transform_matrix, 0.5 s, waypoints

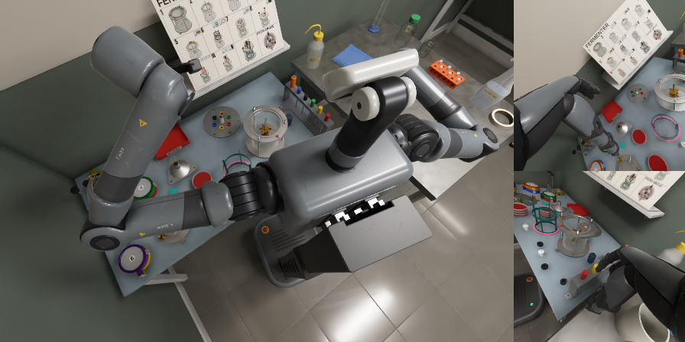R 385 -353 247, -20 16 -97, 74 68 -4, 38, tips 17 9 124, 27 84 125, 6 44 75, -13 40 67. L 333 297 606, 0 0 -100, -100 0 0, 96, tips 17 13 122, 29 -105 124, 6 -107 125, -13 -40 67. Base. Camera -96 239 1043, 38 -13 -92, -37 -93 -2
right matrix: -0.648 0.735 -0.197 0.385 0.720 0.676 0.156 -0.353 0.248 -0.041 -0.968 0.247; gripper: 0.038; thumb: 0.017 0.009 0.124; index: 0.027 0.084 0.125; middle: 0.006 0.044 0.075; ring: -0.013 0.040 0.067
left matrix: 0.000 -1.000 -0.002 0.333 -1.000 0.000 0.001 0.297 -0.001 0.002 -1.000 0.606; gripper: 0.096; thumb: 0.017 0.013 0.122; index: 0.029 -0.105 0.124; middle: 0.006 -0.107 0.125; ring: -0.013 -0.040 0.067
base: 0.000 0.000 0.000

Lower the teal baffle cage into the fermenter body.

right matrix: -0.649 0.735 -0.197 0.386 0.720 0.677 0.154 -0.352 0.247 -0.042 -0.968 0.248; gripper: 0.039; middle: 0.006 0.044 0.074
left matrix: 0.000 -1.000 0.000 0.331 -1.000 0.000 0.000 0.298 0.000 0.000 -1.000 0.606; index: 0.029 -0.107 0.124; ring: -0.013 -0.040 0.068
base: 0.001 0.000 -0.023
